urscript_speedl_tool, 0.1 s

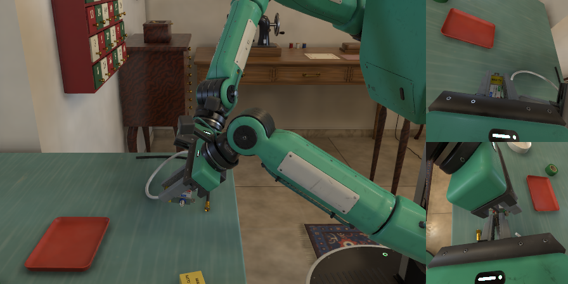R -46 382 707, -27 69 -67, -93 -37 -1, 11. L -87 376 671, -73 66 20, 6 -23 97, 24. Camera 453, 0 38 92, 100 0 0

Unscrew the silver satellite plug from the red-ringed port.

speedl(in_tool([0.004, -0.001, -0.006, -0.33, 0.01, -0.42]), a=5) # right
rq_move(255) # right
speedl(in_tool([0.000, -0.003, -0.004, 0.00, 0.00, 0.00]), a=5) # left
rq_move(254) # left
